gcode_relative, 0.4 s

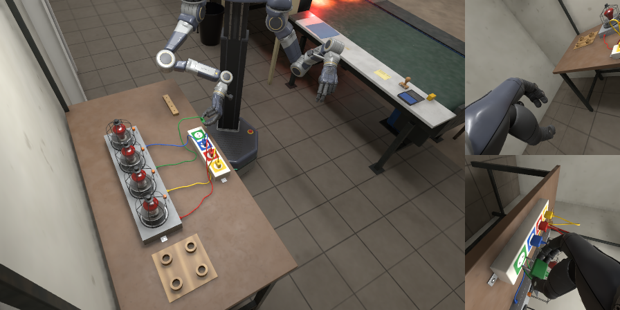R 498 -100 100, 44 -72 -54, 85 53 0, 29, tips 15 24 124, 23 68 125, 6 68 125, -10 42 56, -22 42 51. L 452 429 277, 34 -5 -94, -93 14 -34, 42, tips 15 -18 125, 24 -75 125, 6 -75 125, -10 -40 66, -21 -39 60. Base. Camera 1517 52 1117, -63 0 -78, -7 100 6

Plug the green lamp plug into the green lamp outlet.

T1 G91 G1 X20.5 Y-0.7 Z-7.0 A-13.5 B-8.4 C1.7 S14.5
T2 G91 G1 X0.0 Y0.3 Z-0.1
